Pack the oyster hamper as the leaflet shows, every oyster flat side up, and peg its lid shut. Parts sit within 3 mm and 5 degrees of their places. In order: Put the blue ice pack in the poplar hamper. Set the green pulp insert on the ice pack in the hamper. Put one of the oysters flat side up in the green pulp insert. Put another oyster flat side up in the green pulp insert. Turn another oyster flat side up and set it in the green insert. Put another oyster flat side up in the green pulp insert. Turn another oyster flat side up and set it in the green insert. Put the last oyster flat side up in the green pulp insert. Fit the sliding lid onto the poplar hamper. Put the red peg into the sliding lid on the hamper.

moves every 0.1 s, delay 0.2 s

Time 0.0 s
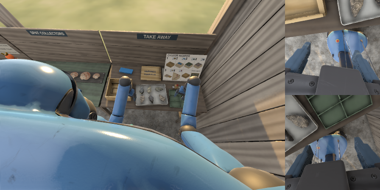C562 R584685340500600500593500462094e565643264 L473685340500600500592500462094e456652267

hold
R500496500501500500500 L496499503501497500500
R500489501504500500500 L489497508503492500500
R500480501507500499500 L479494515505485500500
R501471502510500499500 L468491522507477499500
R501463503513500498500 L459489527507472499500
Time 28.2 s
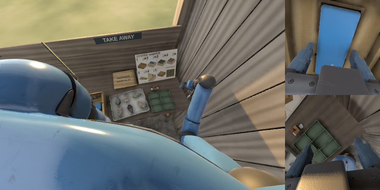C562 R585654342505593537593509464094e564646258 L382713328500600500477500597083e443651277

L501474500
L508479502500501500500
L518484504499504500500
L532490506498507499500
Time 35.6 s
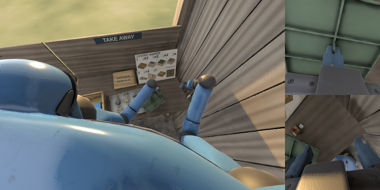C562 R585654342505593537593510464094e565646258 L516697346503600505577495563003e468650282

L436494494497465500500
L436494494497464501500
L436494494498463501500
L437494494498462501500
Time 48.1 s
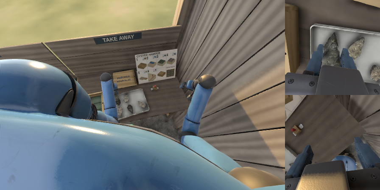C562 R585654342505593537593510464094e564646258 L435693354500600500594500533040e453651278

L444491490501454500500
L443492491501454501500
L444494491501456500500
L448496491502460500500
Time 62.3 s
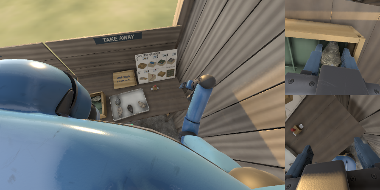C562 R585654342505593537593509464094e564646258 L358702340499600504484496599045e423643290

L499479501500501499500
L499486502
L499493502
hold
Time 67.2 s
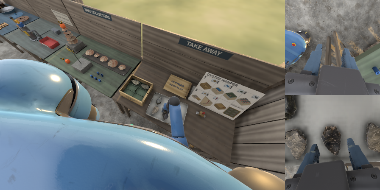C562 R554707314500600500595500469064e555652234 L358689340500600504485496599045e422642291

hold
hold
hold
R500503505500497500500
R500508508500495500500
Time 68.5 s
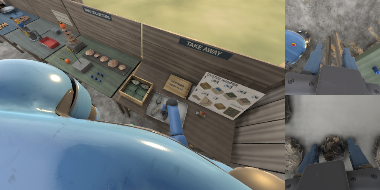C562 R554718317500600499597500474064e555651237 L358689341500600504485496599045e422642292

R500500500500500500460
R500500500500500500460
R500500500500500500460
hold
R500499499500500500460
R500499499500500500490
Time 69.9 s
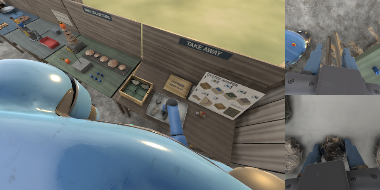C562 R554718316500600499597500474053e555651237 L358689340500600504485496599045e422642291

R500478501 L532498505506497491500
R498477501500499502500 L543497507508496487500
R492476506501494507500 L555496508510495484500
R484476511501487513500 L562495509510496482513
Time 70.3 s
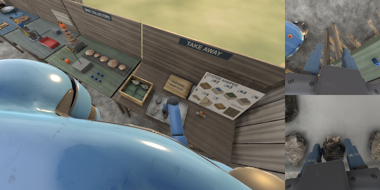C562 R554711317500600500597500474053e555651237 L368689342510599512480491598045e425644289

R473475517502479520500 L565494509510496480500
R465473522504473527500 L566493509510497480500
R461472524508470530500 L566492509509498479500
R460472525512470531500 L566491508507498478500
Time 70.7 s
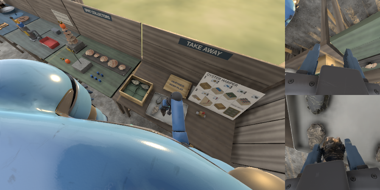C562 R545700323476597499597524499053e556651242 L395686346534590527470483594058e435648283

R460471524515471532500 L566490506505499476500
R460470524518474533500 L566489505503501475500
R460468526520478534500 L566488504500503475500
R459466527522482535500 L565488502498505474500
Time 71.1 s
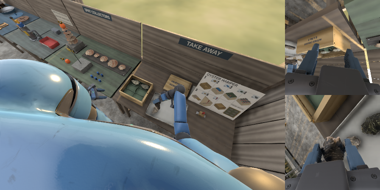C562 R527687333435576496567559546053e558647254 L424682349561571535463486592058e446651275

R458464528523486536500 L565487501496506473500
R459464528522491536500 L564486500493508473500
R463466525519496533500 L564485499491509473500
R470471521514500527500 L561485499489510474500
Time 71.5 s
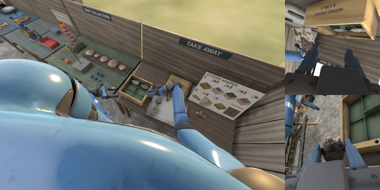C562 R512674343409541494523562575053e559642267 L449678350583548529466501594058e452652271

R478479516509501519500 L553487499489509477500
R486487510505501512500 L543489499489508481500
R493494504502501506500 L531491499491506487500
L520494499495504492500
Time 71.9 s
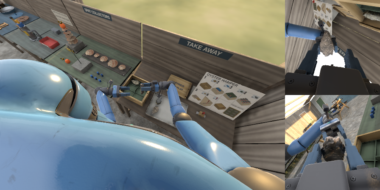C562 R498661353400500496497546589053e556635279 L478671349599514509487528595058e453652271

L510497499497502496500
L503499500
hold
hold
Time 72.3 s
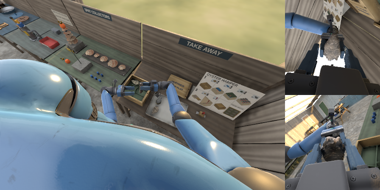C562 R497660354400497497496545589053e555633281 L485669348600504503496536593058e453652273

L506501501500499500500
L512502501
L514502500
L514501501500499500500
R500499500 L516501501
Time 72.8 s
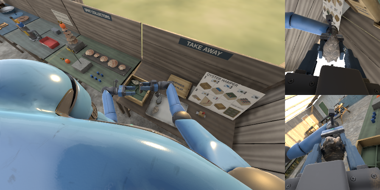C562 R497660354400497497496545589053e556633281 L488669349600504504495536593058e454652272

L517501501
L517500501
L516500500
L510500500
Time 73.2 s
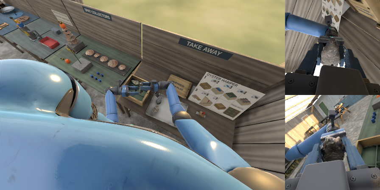C562 R497660354400497497496545589053e555633281 L494670349600504504494536593058e455652271

hold
hold
L499500499500500500460
L500500499500500500460
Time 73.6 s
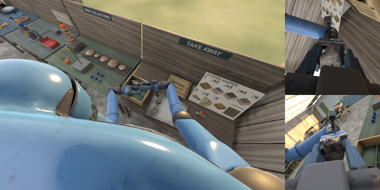C562 R497660354400497497496545589053e555633281 L499670350600504504494536593058e455652270

L500500500500500500460
L500499500
L500499500500500500460
L500500500500500500490
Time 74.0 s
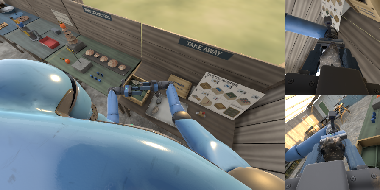C562 R497660354400497497496545589053e555633281 L499670350600504504494536593043e455652270

L500500500500500500490
L500500500500500500490
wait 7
R500499499500500500513
hold
hold
hold
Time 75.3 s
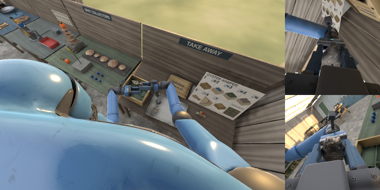C562 R497660354400497497496545589053e555633281 L499670349600504504495536593041e455652270

R500500500
hold
hold
hold
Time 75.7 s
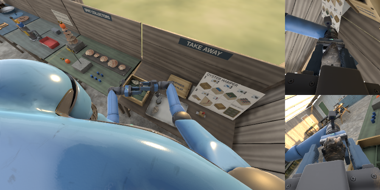C562 R497660354400497497496545589066e555633281 L499670350600504504495536593041e455652270

R507500500 L493499499
R516500500 L487499499501500501500
R525500500501501500500 L487503501505501508500
R532499498502502500500 L491507502511503516500
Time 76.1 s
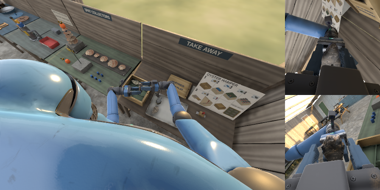C562 R499660354400497497496545589066e556633281 L497670349600504504494536593041e455652270

R539498493505505500500 L493512503517507526500
R543496488508508500500 L494515504520511534500
R540495485508509499500 L494516505521514537500
R533494486506508499500 L494516505520517537500
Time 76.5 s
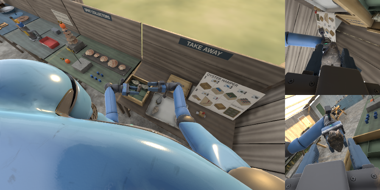C563 R514660352400498503502540592066e562636277 L493674350594533501494515599041e455652271

R523495490504506500500 L492517506518519538500
R514497493502504500500 L491517507515520538500
R506499497501502500500 L490516507512521539500
R502500500 L490515507509521539500
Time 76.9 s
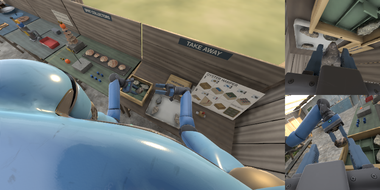C562 R526658348401498513512532594066e565643264 L490681353566575496516491598041e455652277

L491514505505518535500
L492513504502514528500
L495512502501508516500
L497511500500503506500
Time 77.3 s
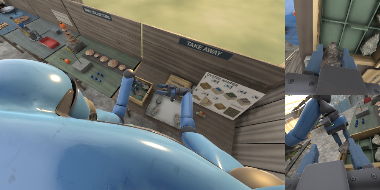C562 R528658347401498515514532594066e565644262 L486689355509600496552499585041e460651283

L498507499
hold
hold
hold
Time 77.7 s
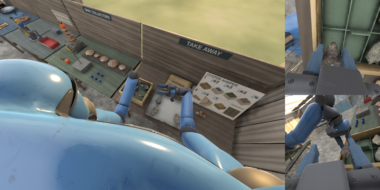C562 R528658347401498515514532594066e565644262 L485693356499600496557504582041e461650284

hold
hold
hold
hold
hold
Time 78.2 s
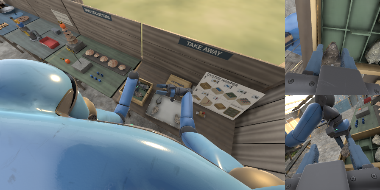C562 R528658347401498515514532594066e565644262 L485693356499600496557504582041e461650284

L502505500500500501500
L503511500
L502514500
L500516500
L499520499
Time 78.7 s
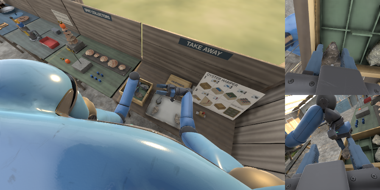C562 R528658347401498515514532594066e565644262 L486696356498600496556505582041e461650284

L499523498
L499520498500500500500
L500514499
L500507500
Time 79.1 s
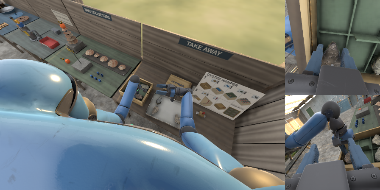C562 R528658347401498515514532594066e565644262 L486705355498600496556505582041e461651283

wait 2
L500499500500500500510
L500500499500500500504
hold
L500499500
hold
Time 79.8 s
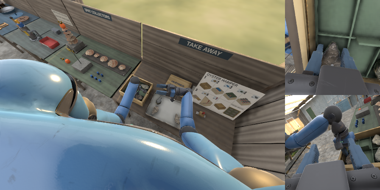C562 R528658347401498515514532594066e565644262 L486708356498600496556505582041e461651282

hold
hold
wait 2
R507499504500502499500 L500492500
R516497509500504499500 L500483501
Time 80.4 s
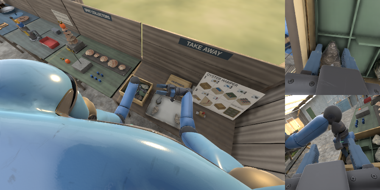C562 R528658347401498515514532594066e565644262 L486708355498600496556505582045e461651282

R527495516500506500500 L501475501
R536494520499507500500 L501471501
R538494522499508499500 L502475500500501500500
R536494521499508499500 L505481498500504500500
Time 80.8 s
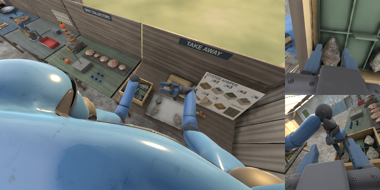C562 R537656352402499522520532593066e568643264 L486700356498600496556504582045e461650283

R527496516499506499500 L512487491500512500500
R517497510499504499500 L520490483500521500508
R507498504 L530495474500530499500
L537499468500538499500
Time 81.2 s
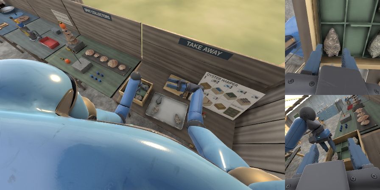C562 R551654360405501531530533590066e574639269 L490692353497600497567504574045e462650283

R500500499 L540503465500542500500
L541506464500544499500
R500500500 L541510463499545498500
L540514464499544498500
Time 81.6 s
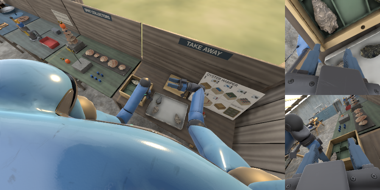C562 R552654360405501532531533589066e575638270 L506692339496600499597504525053e463651277

L537518466500541498500
L533521468500538498500
L525521476499529498500
L516519484499519498500
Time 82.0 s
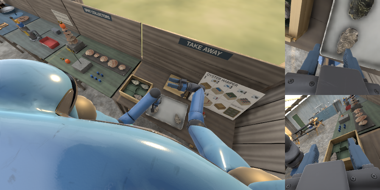C562 R552654360405501532531533589066e575638270 L521697326498600500595502468053e463652273

L508516492499509499500
L503513497500503499500
hold
hold
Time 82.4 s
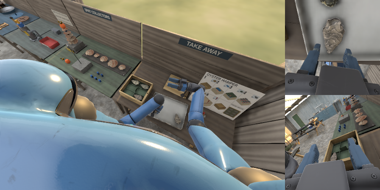C562 R552654360405501532531533589066e575638270 L529706318500600500580500440053e463652272

L500500500
hold
L499501500
L498507500
L497513500
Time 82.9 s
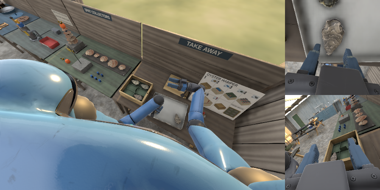C562 R552654360405501532531533589066e575638270 L529708318500600500580500440053e463652272

L498514500499501501500
L500513500
L501511500500500500500
L500509499
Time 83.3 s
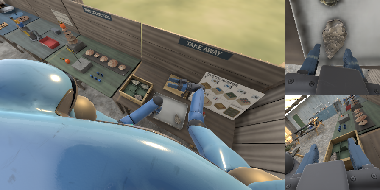C562 R552654360405501532531533589066e575638270 L528712318500600500580500439053e463652272

L499505499
L499502500
hold
hold
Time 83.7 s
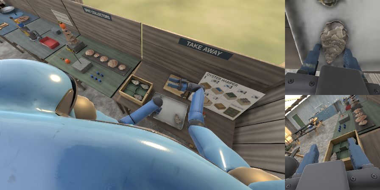C562 R552654360405501532531533589066e575638270 L528716318500600500579500439053e463652272

L500499500500500500460
L500499500500500500460
L500500500500500500460
hold
L500500499500500500460
L500499499500500500490
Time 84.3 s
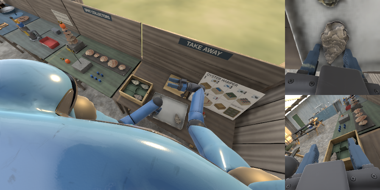C562 R552654360405501532531533589066e575638270 L528716318500600499580500439048e463652272

L500499500500500500490
L500500500500500500490
L500500500
hold
hold
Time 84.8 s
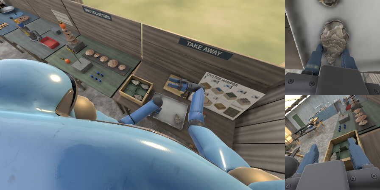C562 R552654360405501532531533589066e575638270 L528716318500600499579500439043e463652272

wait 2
L500492500
L500483500
L500479500
L499477501500501500500
L496478507501506499500
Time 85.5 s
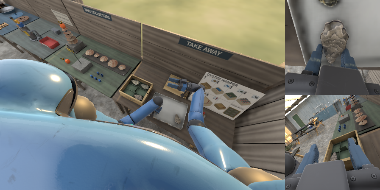C562 R552654360405501532531533589066e575638270 L528713318500600500579500439043e463652272

L491480514501512499500
L485481524501520500500
L480480534501527500500
L476481539501532500500
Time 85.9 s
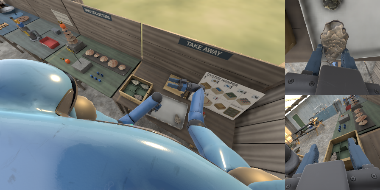C562 R552654360405501532531533589066e575638270 L525702322501600500571500429043e462652272

L474483540501534500500
L473485541501534500500
L472486542501534501500
L471487544502535502500
